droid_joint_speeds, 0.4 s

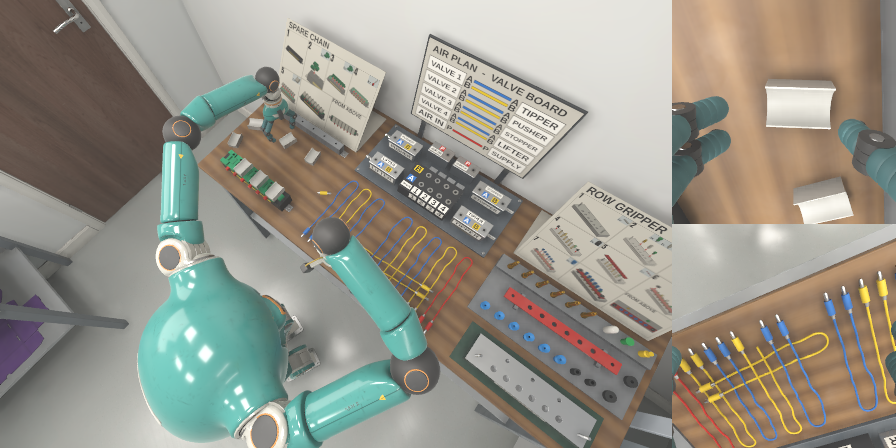R joints 126 39 -55 103 112 -108 8, 372 11 1088, 0 0 -100, 0 100 0, 126, tips 0 -75 146, 12 74 147, -12 74 147. L joints -47 124 52 62 -59 82 -7, 468 585 932, -4 -2 -100, 100 7 -4, 68, tips 0 43 145, 12 -42 146, -12 -42 147. Torso joints 406. Base. Camera 305 -184 1905, 14 34 -93, 86 -51 -6

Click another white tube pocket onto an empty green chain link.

[0.00, 0.00, 0.00, 0.00, 0.00, 0.00, 0.00, 0.00, 0.000, 0.000, 0.000, 0.000, 0.000, 0.000, 0.000, 0.000, 0.000, -0.17, 0.13, -0.05, -0.16, 0.15, -0.14, 0.09, 0.46, 0.000, 0.000, 0.000, 0.000, 0.000, 0.000, 0.000, 0.000, 0.000, 0.000, 0.000, 0.000, 0.000]
